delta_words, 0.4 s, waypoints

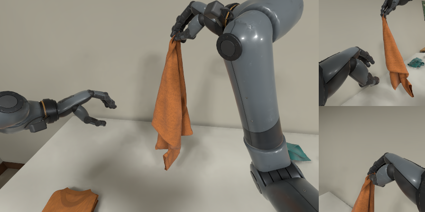R 48 72 462, -58 65 49, -5 -63 78, 0, tips 15 47 120, 24 53 123, 6 57 124, -13 51 121. L -170 291 405, 62 74 26, -36 57 -74, 44, tips 17 -17 124, 26 -77 125, 6 -77 125, -15 -77 121. Base. Head -4 33. Camera 1474, 0 54 84, 100 0 0

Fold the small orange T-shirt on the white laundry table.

R right 5 up 4 near 3 tipaway 4 ccw 9 tipright 3t506522488i499485493m500490496r500500500 L down 8 near 4 tipnear 4 tipright 7 close 1t500500500i500501500m500500500r500500500 B500500500 E500499
